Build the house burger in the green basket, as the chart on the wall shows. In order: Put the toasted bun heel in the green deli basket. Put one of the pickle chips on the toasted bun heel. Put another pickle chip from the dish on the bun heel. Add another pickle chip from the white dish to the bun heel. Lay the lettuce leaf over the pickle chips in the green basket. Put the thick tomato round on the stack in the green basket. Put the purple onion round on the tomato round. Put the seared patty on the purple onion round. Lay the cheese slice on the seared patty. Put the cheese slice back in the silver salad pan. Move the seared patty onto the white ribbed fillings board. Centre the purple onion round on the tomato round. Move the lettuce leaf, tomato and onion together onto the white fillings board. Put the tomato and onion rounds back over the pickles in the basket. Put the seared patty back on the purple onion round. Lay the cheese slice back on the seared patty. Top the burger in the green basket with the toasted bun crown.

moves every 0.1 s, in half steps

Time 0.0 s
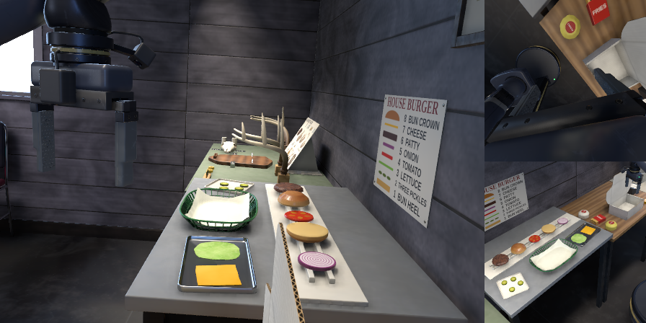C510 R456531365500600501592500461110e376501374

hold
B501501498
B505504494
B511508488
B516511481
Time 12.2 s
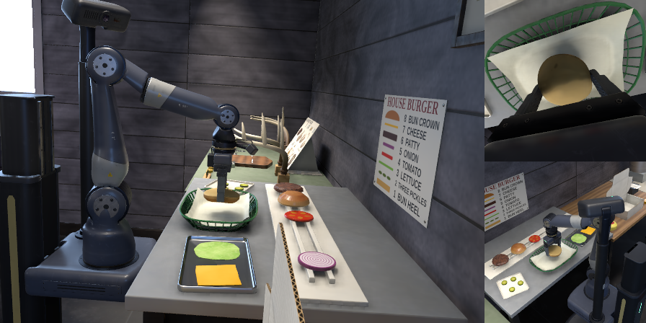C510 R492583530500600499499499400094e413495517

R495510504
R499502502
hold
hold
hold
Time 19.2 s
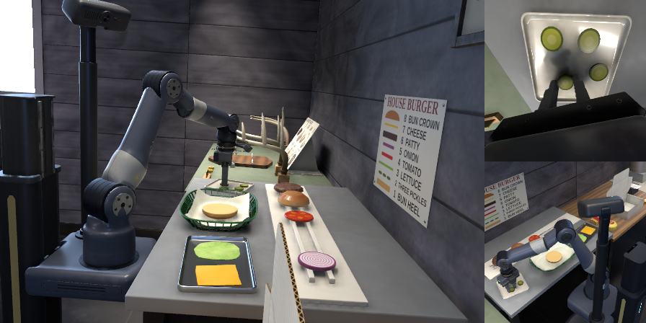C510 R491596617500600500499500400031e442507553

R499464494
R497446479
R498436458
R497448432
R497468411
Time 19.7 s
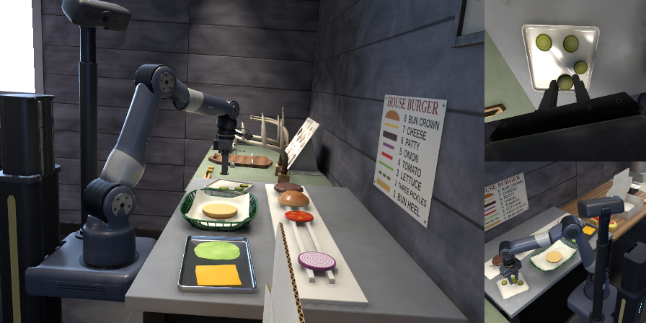C510 R491583608500600500499500400031e438502545

R494484400
R493492397
R495498395
R495500398
R495500398
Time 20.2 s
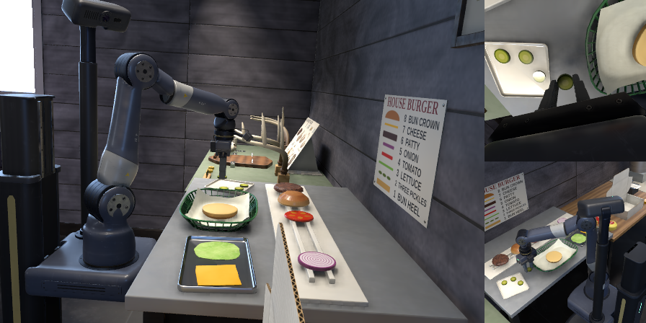C510 R490581581500600500499500400031e428497528

R496498396
R496500396
R495500398
R496502401
R496504401
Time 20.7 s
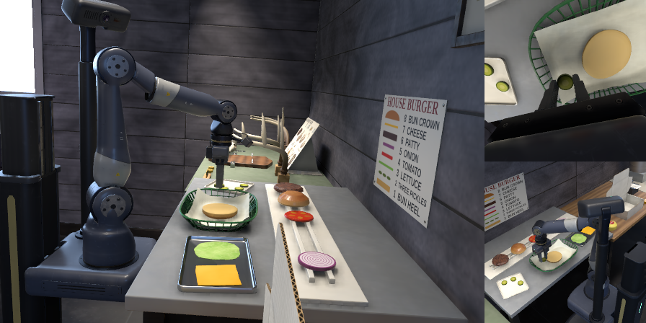C510 R489581552500600501499501400031e416495518

R497508411
R498512428
R498516454
R499514478
R500508493
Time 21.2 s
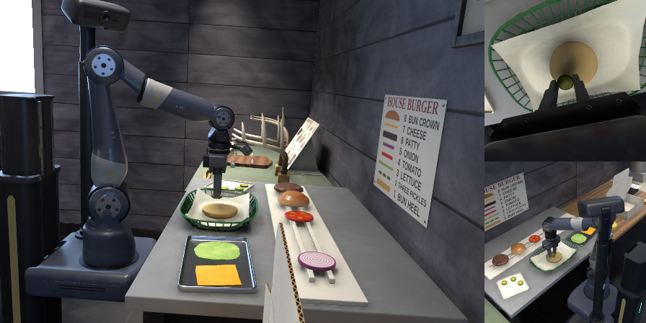C510 R488585536500600500499500400031e412495516

hold
hold
hold
R501512498
R501526498
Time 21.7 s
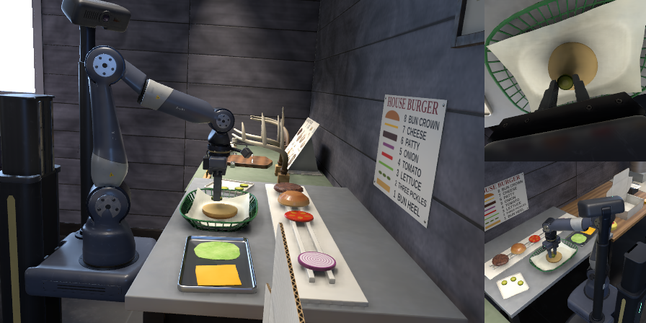C510 R489587536500600500499500400031e412495517

R500526500
R500520500
R500512500
R499508497500500500511
R498504499
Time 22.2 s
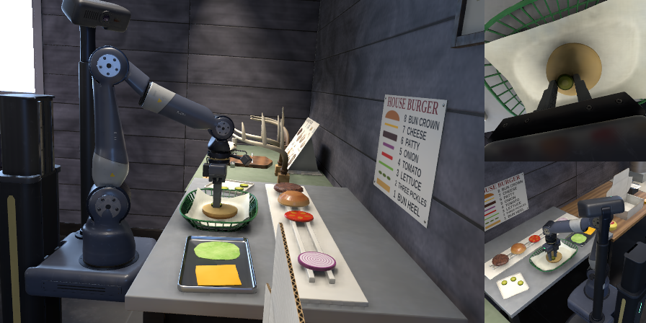C510 R489591536500600500499500400039e415495517

hold
hold
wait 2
R502478504
R505458515500500500503
R512456545500498500500
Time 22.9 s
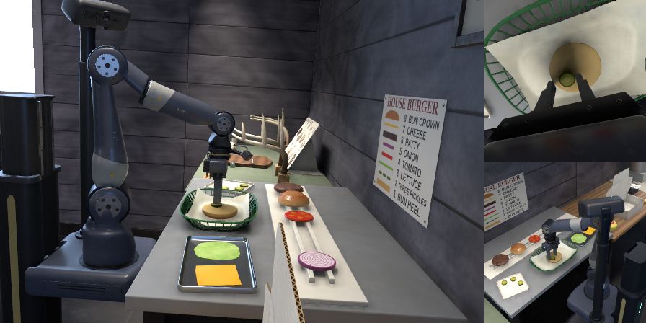C510 R489587538500600500499500400043e414495517

R519464575500496500500
R523478595500496500500
R525490600500496500500
R525498600502496501500
R526500601503494499500
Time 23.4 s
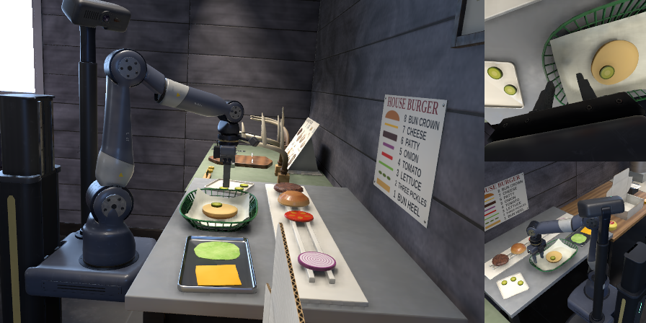C510 R494582560500600499502499400045e425496523

R525500600
R525500603502496501500
R525500603502496501500
R526502599501496498500
R520506588501496498500
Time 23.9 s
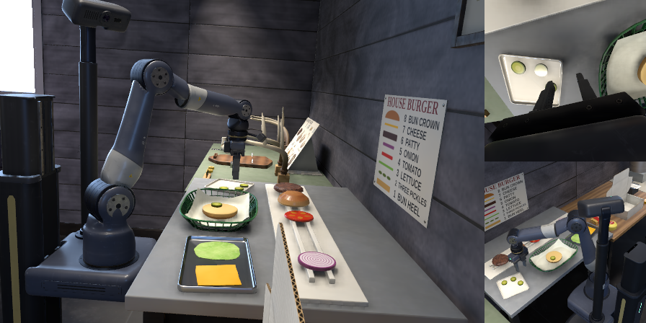C510 R501582591500600499507499400045e439501538

R518512570503496499500
R512514545
R506514525
R502510508
R502508501500500500500
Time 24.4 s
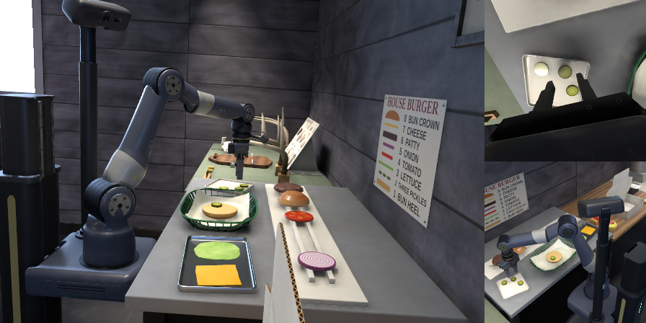C510 R504585603500600500509500400045e445505546

hold
hold
hold
hold
R501516498500500500497
R502532497
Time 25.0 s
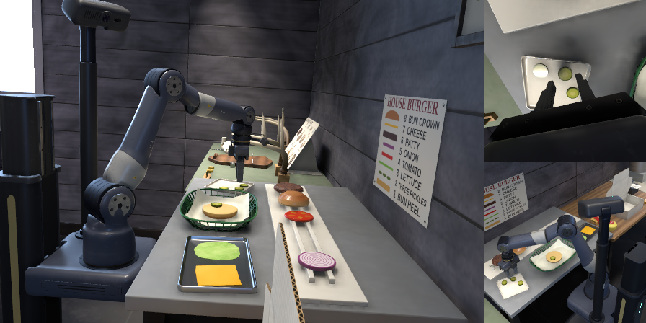C510 R505589603500600500509500400042e445505546

R502536497
R499530497
R498522499
R498516499
R499510497
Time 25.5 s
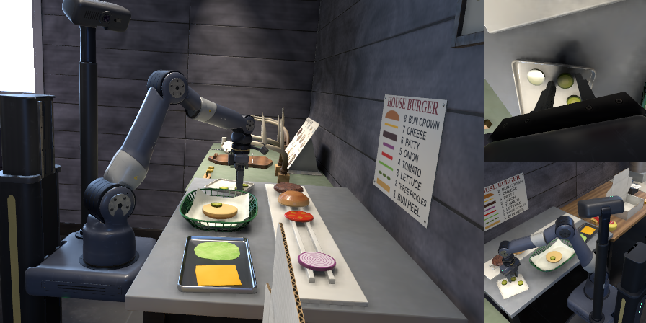C510 R505596603500600499509499400042e447507548

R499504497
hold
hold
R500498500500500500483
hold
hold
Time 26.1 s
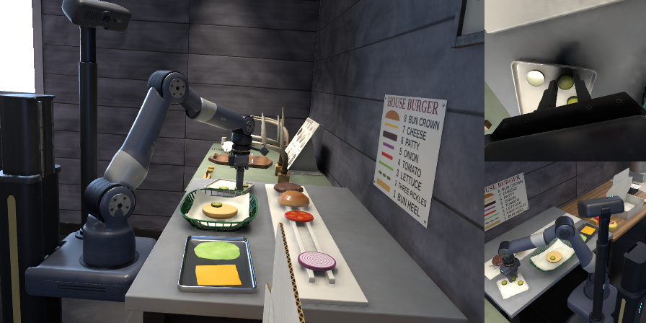C510 R505596603500600499509499400033e447507548

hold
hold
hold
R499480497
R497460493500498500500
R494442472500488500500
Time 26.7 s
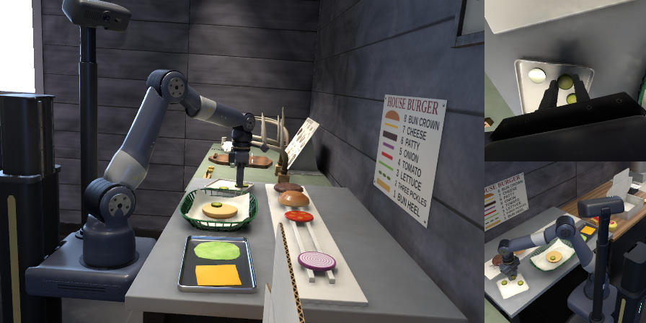C510 R505593603500600499509499400031e446506547

R488436448500476500500
R481448420500470500504
R474472401500466500500
R473488391500464500504
R475496393499466502504
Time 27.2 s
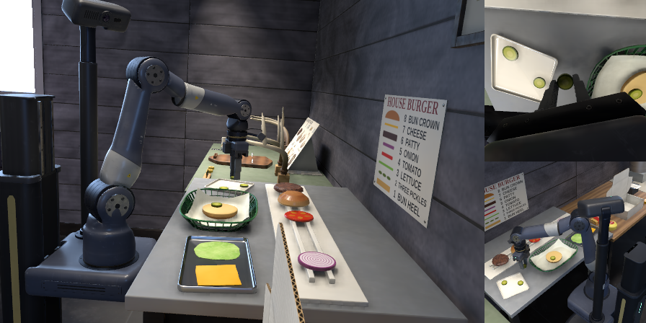C510 R500581581500600501537500407031e434498532

R474500390497466501500
R473500391497466501500
R474500390497464501500
R474500390500464500500
R474500390500464500500
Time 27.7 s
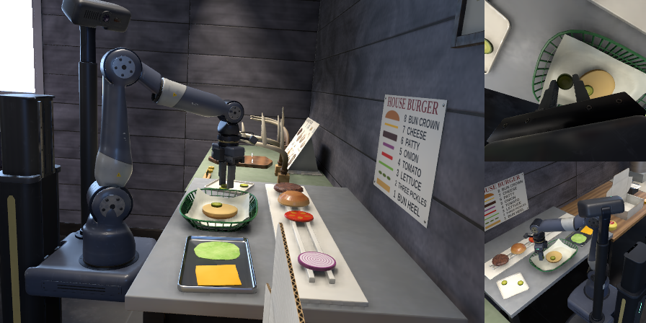C510 R494581551500600501565500424031e419495519

R475502393497466501500
R478508404497470501500
R481514417497474501500
R488516443497482501500
R495516474
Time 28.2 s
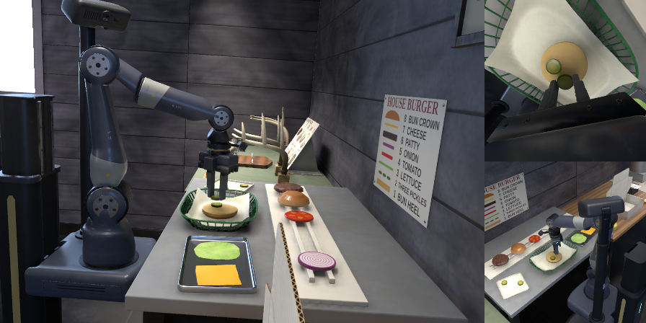C510 R488584527500600500583500444031e410495516

R499510490500498500500
hold
hold
hold
R500512500
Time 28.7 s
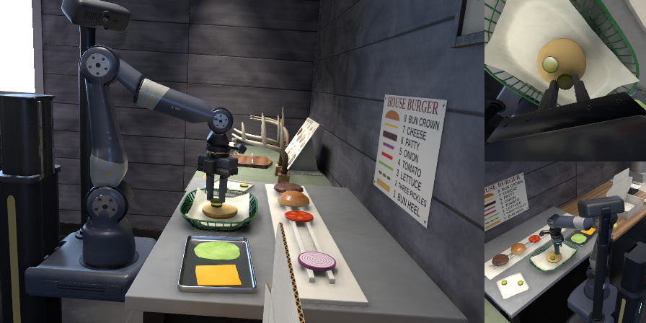C510 R488585526500600500583500445031e410495517

R500526500
R500526500
R500520500
R500514500
R501508498500500500511
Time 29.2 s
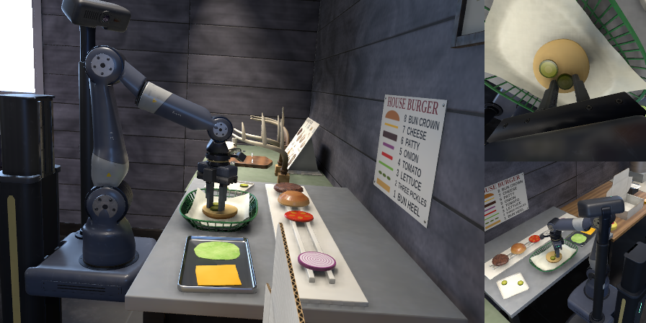C510 R488591526500600500583500445031e413495517

hold
hold
hold
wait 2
R500480504
R499460513500498500506
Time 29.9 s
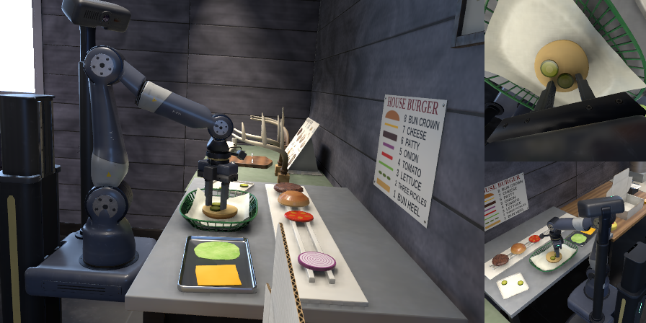C510 R488588527500600500583500445042e412495517

R501458540
R503466570500498500500
R505478590500496500500
R505488598500496500500
R504496599500496500500
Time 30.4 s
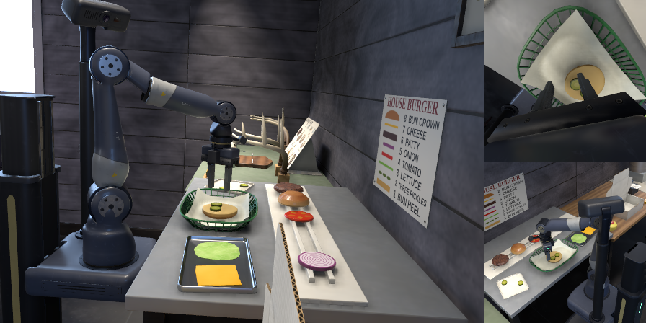C510 R489582549500600499585499448048e414495517

R504500599502496501500
R505500598503496499500
R507500599503496499500
R507500599
R505500602502496501500
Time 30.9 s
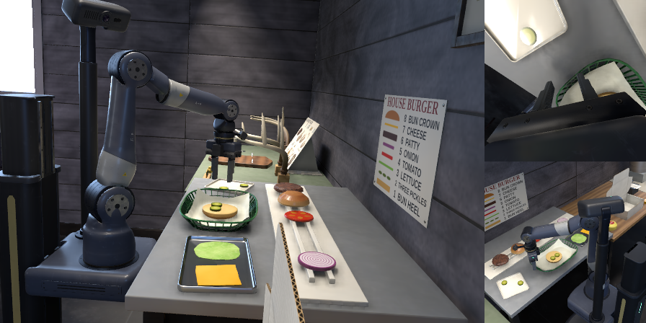C510 R490582577500600499587500450048e426496525

R504502599
R505504595503496499500
R505508583503496499500
R503512563
R502514542500498500500
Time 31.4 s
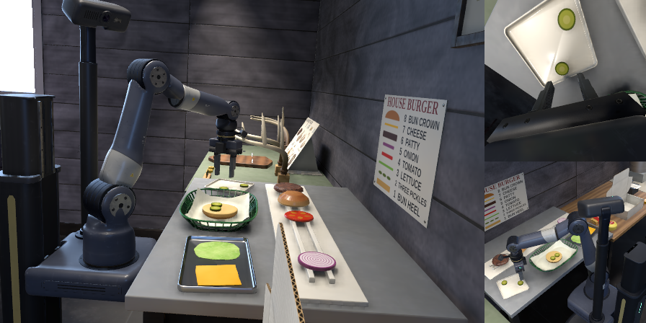C510 R491584599500600500588500453048e435500539

R500512519
R500510507
R500506500
R499504497
hold
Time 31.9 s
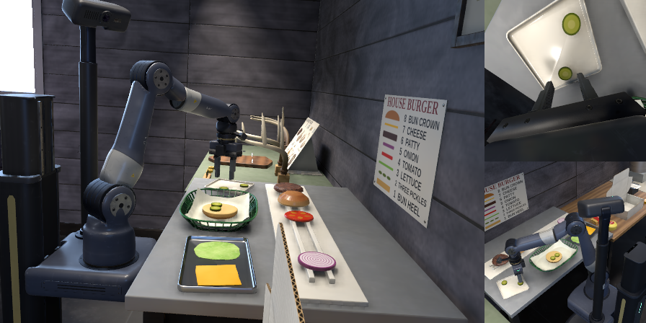C510 R491586601500600499589500454048e436501541

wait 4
R499498497
hold
hold
R499516497
R499532497
R501536498
R500530500
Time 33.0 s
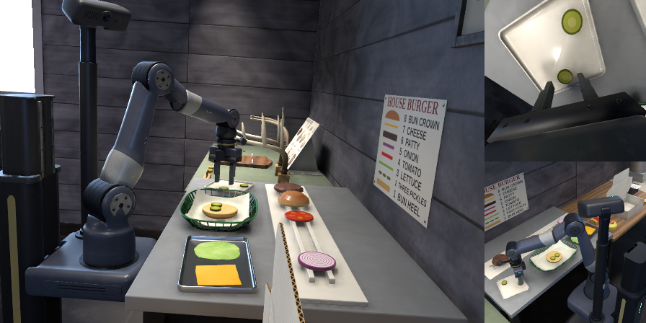C510 R491592601500600499589500454048e438502542

R498522499
R499514497
R499508497
R499506497
hold
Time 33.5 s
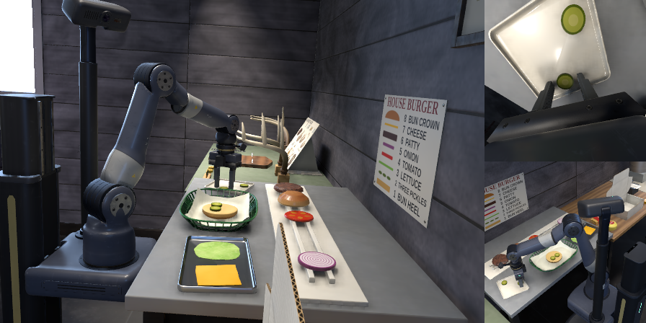C510 R491596601500600499589500453048e439502543

hold
R498498499500500500478
hold
hold
hold
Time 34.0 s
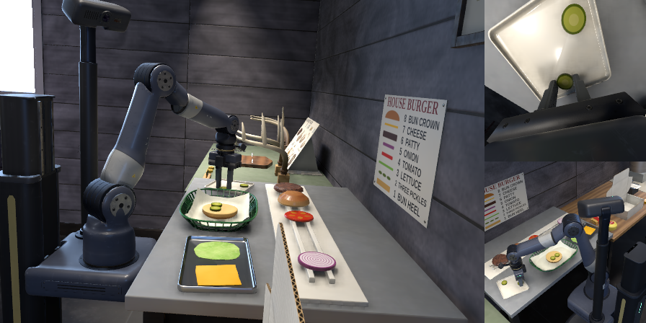C510 R491596601500600499589500453031e439502544

hold
hold
R499482497
R500462496501502498500
R501444479501512498500
R501438461502524501500
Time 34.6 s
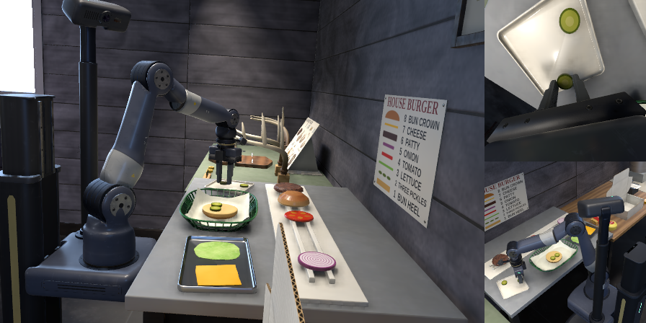C510 R491589599501600500587499450031e436501540

R503452438502532501500
R505470423500536500500
R505484416497538501500
R503492415499538502500
R505498413500536500500
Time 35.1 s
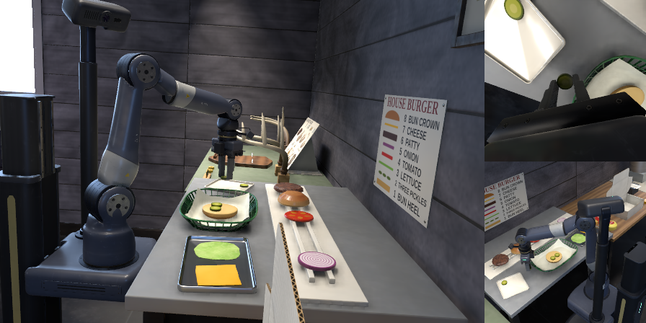C510 R493581579500600500565500424031e429497529

R506498414498536499500
R506498412498538499500
R506500412500538500500
R505500413500536500500
R505500413498536499500
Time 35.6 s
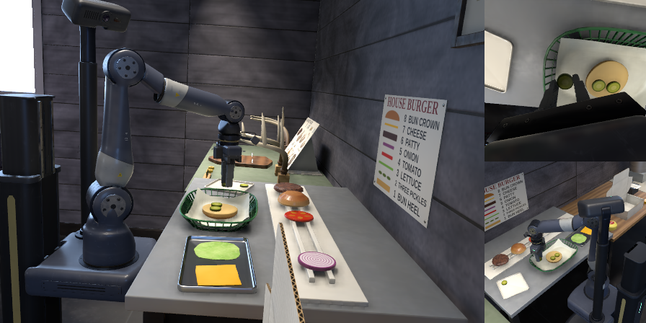C510 R495581556500600501535501406031e422495521

R506500414498536499500
R507504417499536502500
R506508419499534502500
R504512429498530499500
R502514454498520499500
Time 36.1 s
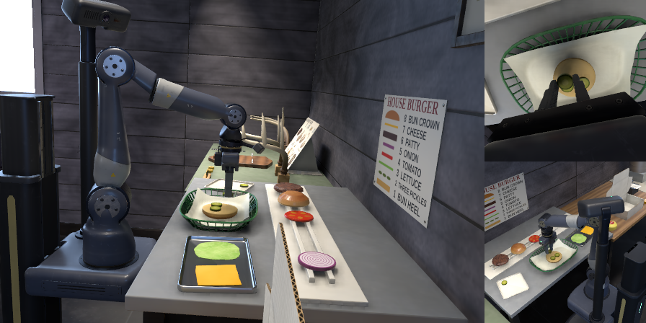C510 R497583534500600500503500400031e418495518

R500516477
R501510491500502500500
hold
hold
hold
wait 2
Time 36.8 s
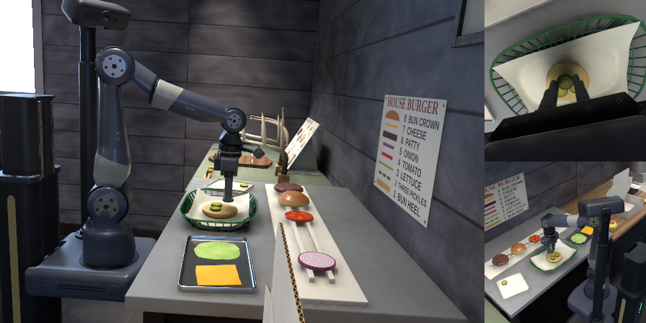C510 R497585531500600500499500400031e419495518

R499500502
hold
R500500500
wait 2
R500512500
R500526500
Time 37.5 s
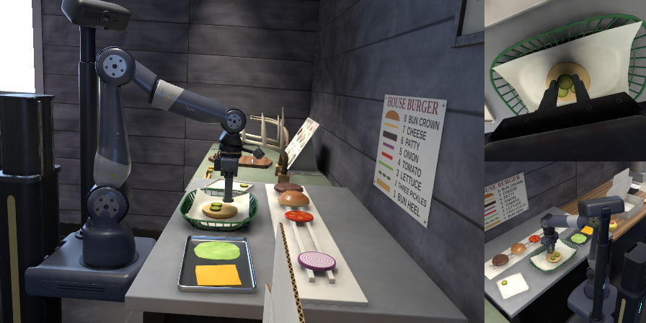C510 R497586531500600500499500400031e420495518

R499526497
R499518497
R500512500
R500508500500500500511
hold
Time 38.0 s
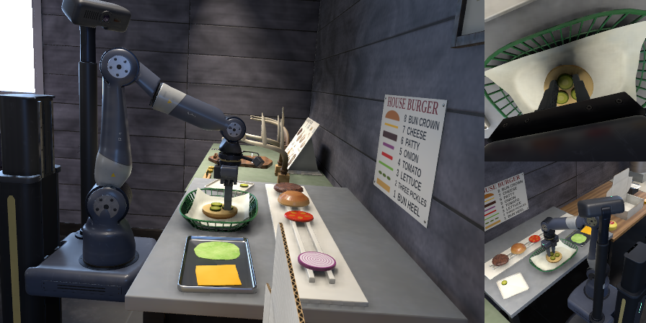C510 R497591531500600500499500400035e422495518

hold
R498500499
hold
hold
hold
R499478494
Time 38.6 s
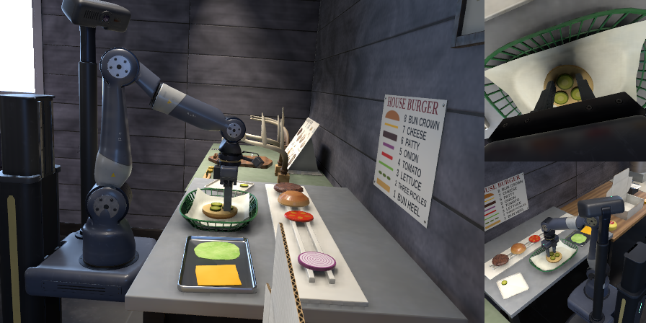C510 R497591531500600500499500400042e422495518

R498458485500500500503
R495458455
R495466424500502500500
R492478408
R491490400
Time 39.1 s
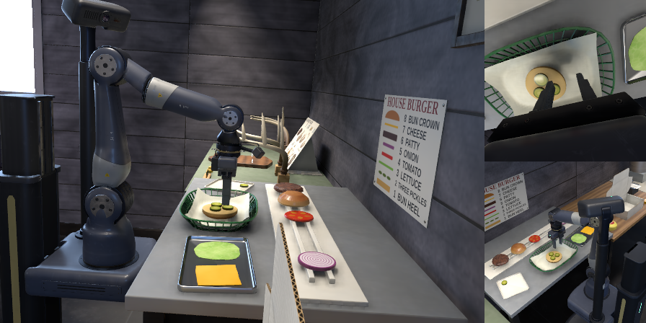C510 R496582513500600501498501400045e416495517

R491496398
R492498399
R492500396497502501500
R492502399
R492502399
